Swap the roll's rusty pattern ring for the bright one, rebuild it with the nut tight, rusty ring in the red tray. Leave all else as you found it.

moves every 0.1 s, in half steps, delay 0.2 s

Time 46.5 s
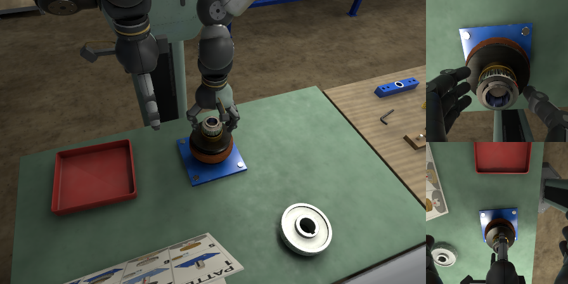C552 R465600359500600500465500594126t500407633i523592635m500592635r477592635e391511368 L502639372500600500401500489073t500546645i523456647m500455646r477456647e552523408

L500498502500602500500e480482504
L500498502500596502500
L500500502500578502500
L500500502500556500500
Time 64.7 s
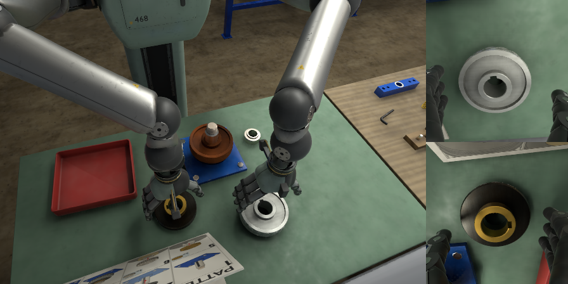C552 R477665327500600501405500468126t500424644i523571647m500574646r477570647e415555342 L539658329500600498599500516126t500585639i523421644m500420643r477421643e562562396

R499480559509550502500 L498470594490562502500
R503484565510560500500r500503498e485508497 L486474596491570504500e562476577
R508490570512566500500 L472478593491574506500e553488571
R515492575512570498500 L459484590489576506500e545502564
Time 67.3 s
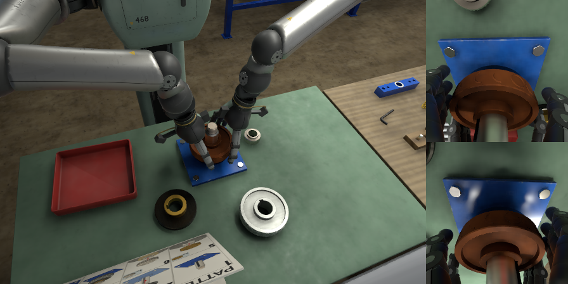C552 R493659368523597512455500589120t500429645i523571647m500567647r477571646e409568339 L512660375475597493526500403123t500572644i523431647m500431646r477430646e585560419

Rt500503500i500490500m500501500 Lt500495500i500511500m500511500
Rt500508500i500489499 Lt500491500i500511500m500499500r500501500
R500498500t500511500i500489500 Lt500489500i500511500r500501500
Rt500511500i500490500 Lt500489500i500511500r500499500
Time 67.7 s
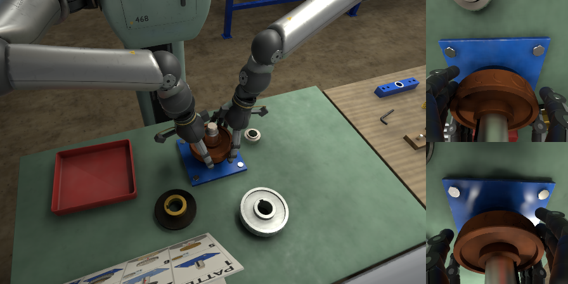C552 R493659368523597512454500589114t500429645i523558647m500561646r477571647e409568339 L512660375475597493526500403113t500569645i523443647m500439646r477429647e585560419

Rt500510500i500490500 Lt500491500i500512500
Rt500498500i500489500 Lt500502500i500512500
Rt500495500i500488500r500499500 Lt500506500i500512500
Rt500503501i500499500m500496501r500497501 Lt500498501i500501500m500504501r500504501
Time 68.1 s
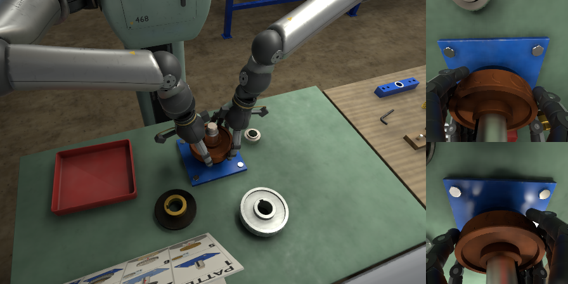C552 R493659367523597512455500589107t500439645i523546647m500564646r477572647e409568339 L512660374475597493526499403105t500559645i523456647m500436646r477427646e585560419

Rt500519502i500496500m500490502r500491503 Lt500484502i500506499m500510502r500510503
Rt500531501i500489498m500484502r500485504 Lt500470500i500511498m500516502r500516504
Rt500532500i500485498m500482502r500483504 Lt500468499i500514497m500518502r500517504
R501498504t500532499i500483498m500480502r500480504 L494500501t500468498i500515497m500520501r500520504
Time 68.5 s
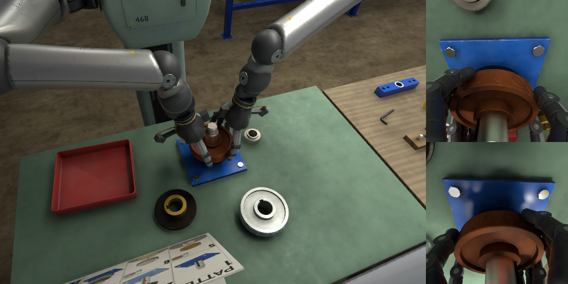C552 R493659368523597512455500589106t500438645i523541647m500562647r477571647e409568339 L512659375475597493526499403105t500560646i523461647m500438647r477429647e585560419

R505498505r500479504 L487498498i500512498m500521501r500522504
R511498506t500532498m500480501 L483498497r500522504
R516498507i500486498 L478498494t500470498
R516492509t500533498i500487498m500481501r500481503 L478492494t500469497m500518501r500519503
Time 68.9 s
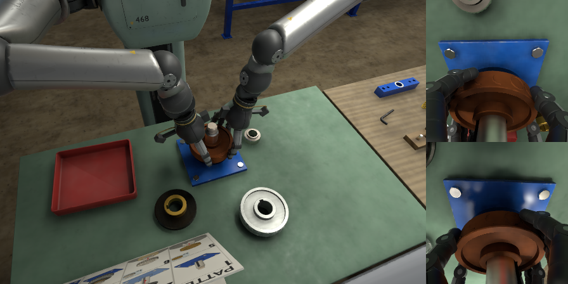C552 R493659367522597511455500589103t500440646i523539646m500561647r477570647e410568339 L513660375476597493527500404098t500556646i523467646m500441647r477431647e585560419

R516480509 L478480494
R516460509e507476503 L478460494
R516436509e501460504 L478438494
R516422509 L477422496
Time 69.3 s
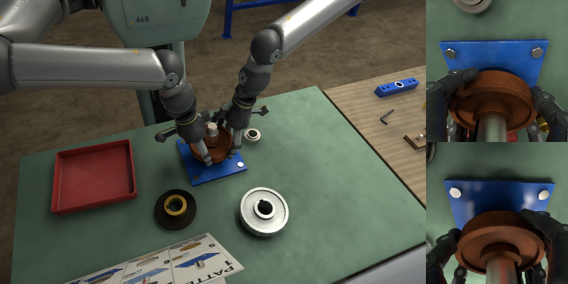C552 R493659367521597511455500589103t500441645i523539646m500562647r477570647e411567339 L513659375477597494527500404097t500555646i523467646m500440647r477431647e585560419

R516418509 L479418496
R516418507 L478420494
R516420507 L478422494
R514426507 L476428494e491462508
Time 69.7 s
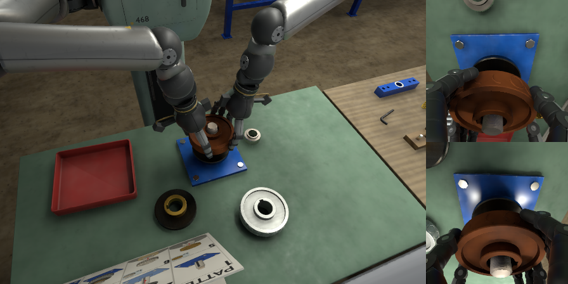C552 R493647368521597511455500589103t500441645i523539646m500562646r477570646e409559340 L513647374477597494527500404097t500555646i523466646m500440647r477430646e585553422

R511434506 L475438495
R505450505 L468452492
R494466501 L457468490
R479476498 L444478485
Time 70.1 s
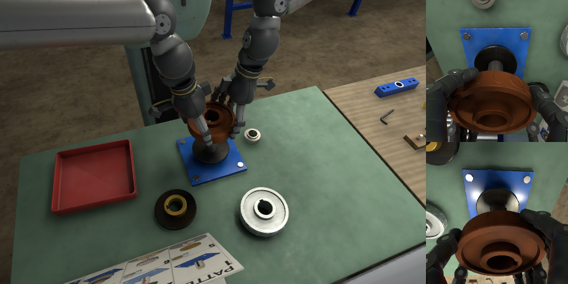C552 R493634367521597511455500589103t500441645i523539646m500562646r477570646e407552342 L512634374477597494527500404097t500555646i523467646m500440647r477430646e584545425

R466480494 L431482481
R451484489e438498506 L416486478
R438490488e424502509 L403492474
R430494485e417510512 L395496472
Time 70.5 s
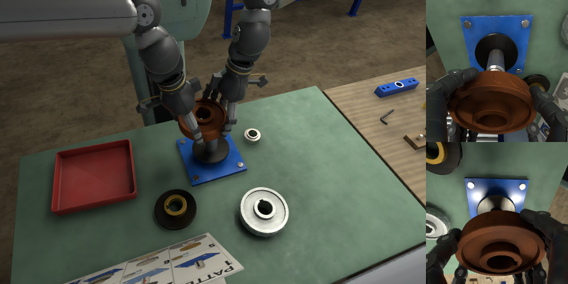C552 R486631365521597511455499589103t500441645i523539646m500562646r477570646e399551342 L504631372477597494527500404097t500555646i523467646m500440647r477430646e580543419

R425498482e412514517 L390498471
R425500482 L390502471
R426504484 L391504473
R427506484501498496500 L391506473e413506444
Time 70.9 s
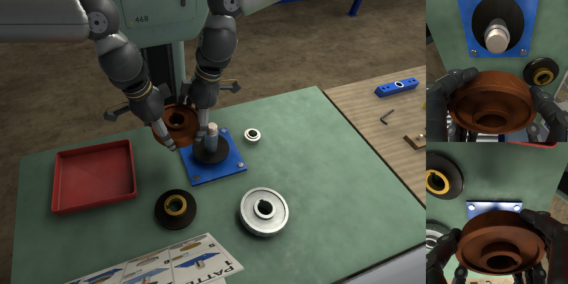C552 R468632360521597511455500589103t500441645i523539646m500562646r477570646e380553345 L487632367477597494526500404097t500555646i523466646m500440647r477430646e567543405

R429506483 L393508472e411506450
R430508485 L393510472
R430512485 L393512474
R432514485 L395514474
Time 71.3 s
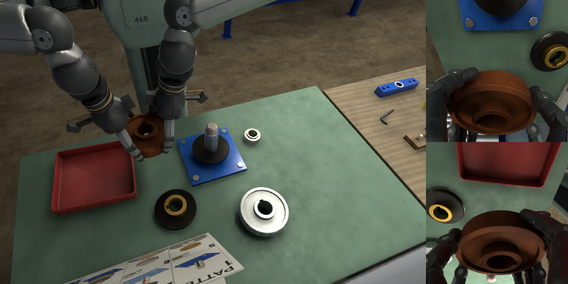C552 R448636355522597511455499589103t500441645i523539646m500562646r477570646e360558353 L467637361477597494526500404097t500555646i523466646m500440647r477430646e549544393

R432516485 L395516474
R434520485 L395518474
R436522486 L397522475
R447522488 L408522477
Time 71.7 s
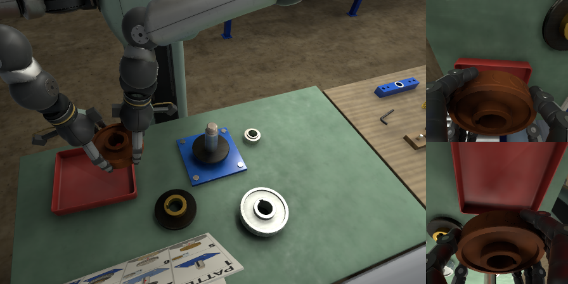C552 R429642350522597511455500589103t500441645i523539646m500562646r477570646e344565363 L448643356477597494526500404097t500554646i523466646m500440647r477430646e531549386

R460520492 L421520481
R475516497 L436516486
R490514500 L449512490
R503506504 L462504493
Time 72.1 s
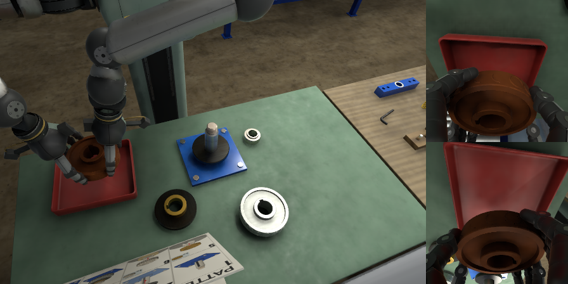C552 R412650345522597511455499589103t500441645i523539646m500562646r477570646e335570373 L432650352478597494526500403097t500554646i523466646m500440647r477430646e515555382

Le476500501
R518488509 L477488498
hold
hold
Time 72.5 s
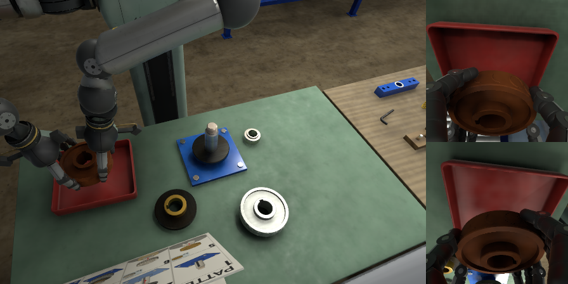C552 R408654344521597511455499589103t500441645i523539646m500562646r477570646e333572375 L428654350477597494526500403097t500554646i523466646m500440647r477430646e509558382

R521498512 L480496502
R523510514 L482508503
R524522516 L483522505
R524530516 L483530505
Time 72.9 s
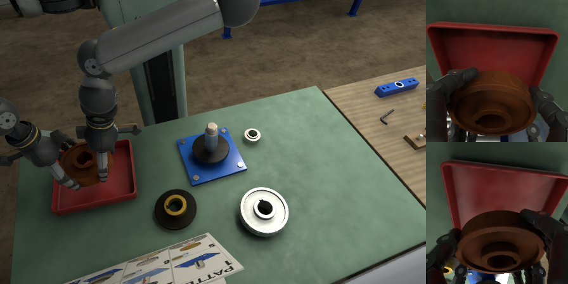C552 R408655344521597511455500589103t500441645i523539646m500562646r477570646e333572375 L428655351477597493526500403097t500554646i523466646m500440647r477430646e509558382

R521532514 L480530502
R520528510e508502490 L480526500
R520520510e510496488 L477518498
R520512508e510502490 L477510498
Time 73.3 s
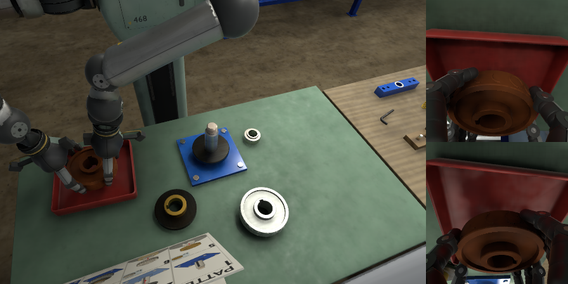C552 R409664345521597511455499589103t500441645i523539646m500562646r477570646e334574374 L428664352477597494526500403097t500554646i523467646m500440647r477430646e509563381

R520508510e506502491 L479506498
R520506510 L480506500
R520498510
R520496510503498495500
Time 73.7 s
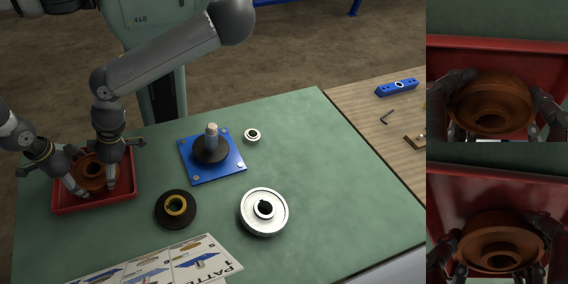C552 R409670345521597511455500590103t500441645i523539646m500562646r477570646e334575373 L428670352477597493526500403097t500554646i523466646m500439646r477429646e508567381

hold
hold
R516496509t500516501i500493499m500490501r500491502 L484498501t500485500i500506499m500510501r500510502
R511496506t500499500i500499500m500499500r500499500 L488498502t500501500i500501500m500500501r500500501
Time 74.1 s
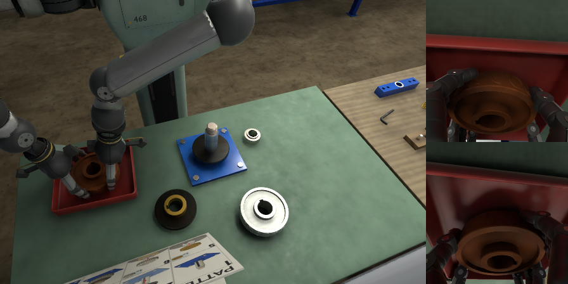C552 R408670345522597511455500590103t500441645i523539646m500562646r477570646e334575373 L428670352477597493526499403097t500554645i523466646m500440646r477430646e508567381

R505494503i500501500m500501500r500501500 L495498505i500499500m500499500r500499500
R498492502 L502494508m500499500
R496478501t500500501i500501500m500501500r500501500 L505480507t500500501i500498500m500499500r500499500
R496464501t500499500i500501500m500501500 L505466507t500500501i500498500
